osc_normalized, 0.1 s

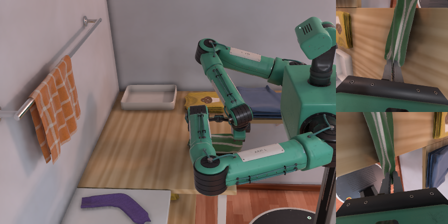R 329 -81 891, -1 -53 -85, -1 -85 53, 8. L 494 -85 891, -1 -53 -85, 2 85 -53, 4. Base. Camera 458 1233 1807, 11 -85 -51, -99 -9 -6

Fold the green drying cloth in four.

[-0.005, 0.046, -0.037, -0.027, 0.000, 0.001, 0.92, 0.001, 0.041, -0.038, -0.023, 0.006, 0.001, 1.00, 0.000, 0.000, 0.000]
